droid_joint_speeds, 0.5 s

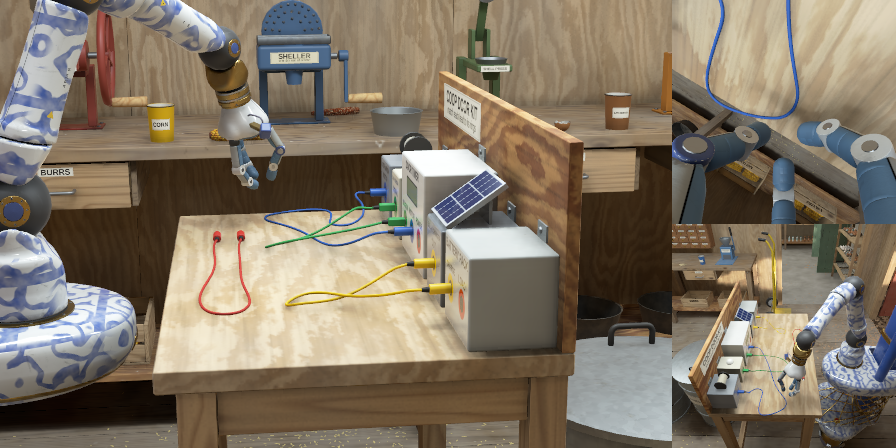R joints -8 14 34 105 -10 43 -127, 452 302 86, 26 23 -94, -96 15 -23, 26, tips 0 -21 147, 18 10 147, -19 11 146. Torso joints 406. Base. Camera 304 -1695 474, 14 96 -23, 99 -15 -1

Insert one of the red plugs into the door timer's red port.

[0.09, 0.35, 0.09, -0.32, 0.14, 0.38, -0.44, 0.82, 0.000, 0.000, 0.000, 0.000, 0.000, 0.000, 0.000, 0.000, 0.000, 0.000, 0.000, 0.000, 0.000]
